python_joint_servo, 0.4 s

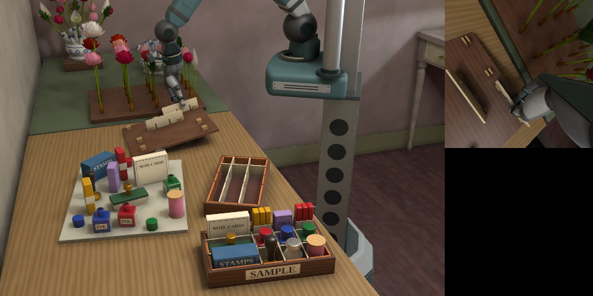R joints -33 30 110 48 76, 401 263 73, -53 35 -77, 50 -60 -62, 1, tips 18 38 124, 22 56 126, 5 53 124. Torso joints 618. Base. Camera -133 1672 637, 25 -86 -44, -96 -26 -2
arm.servo_j([-0.571, 0.525, 1.928, 0.835, 1.331])
arm.gripper.move(0.001)
arm.move_thumb(0.018, 0.038, 0.124)
arm.move_index(0.022, 0.056, 0.126)
arm.move_middle(0.005, 0.053, 0.124)
torso.move(0.618)
base.move(0.000, 0.000, 0.000)

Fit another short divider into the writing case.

arm.servo_j([-0.572, 0.568, 1.928, 0.793, 1.332])
arm.gripper.move(0.000)
arm.move_thumb(0.013, 0.054, 0.118)
arm.move_index(0.020, 0.042, 0.120)
arm.move_middle(0.005, 0.050, 0.123)
